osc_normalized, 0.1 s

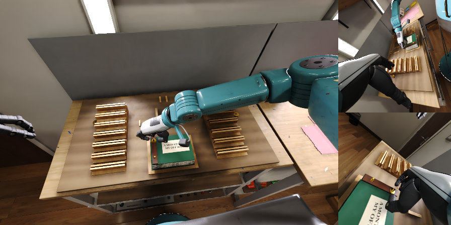R 407 -15 871, 0 1 -100, 33 94 1, 16, tips 17 25 106, 17 68 108, 6 44 74. L 361 330 1055, 0 0 -100, -49 87 0, 96, tips 15 12 123, 21 -106 124, 4 -106 125. Base. Head -12 52. Camera 132 -15 1383, 60 -13 -79, -20 -98 0

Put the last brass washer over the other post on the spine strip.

[0.000, 0.000, 0.023, 0.000, 0.000, 0.000, 0.66, 0.000, 0.000, 0.000, 0.000, 0.000, 0.000, 0.000, 0.000, 0.000, 0.000, 0.000, 0.000, 0.000, 0.000, 0.000, -1.00, 0.000, 0.000, 0.000, 0.000, 0.000, 0.000, 0.000, 0.000, 0.000, 0.000, 0.000, 0.000, 0.000, 0.000]
